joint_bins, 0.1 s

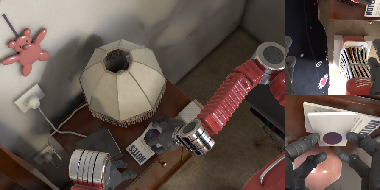R joints 117 17 -80 116 -120 94 172, 590 37 725, 57 13 -81, -23 97 0, 42, tips 18 -27 146, 18 30 147, -18 18 144, -18 -18 144. L joints 158 50 -98 98 -58 110 -37, 521 268 909, 0 0 -100, 0 -100 0, 126, tips 18 74 147, 18 -74 147, -18 -74 147, -18 74 147. Torso joints 89. Camera 275 285 1941, 33 -23 -91, -69 -72 -6

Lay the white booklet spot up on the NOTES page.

109 115 142 121 108 148 127 55 128 129 127 128 126 127 128 127 127 128 129 127 127 128 128 129 128 127 128 255 128 128 128 128 128 128 128 128 128 128 128 128 129
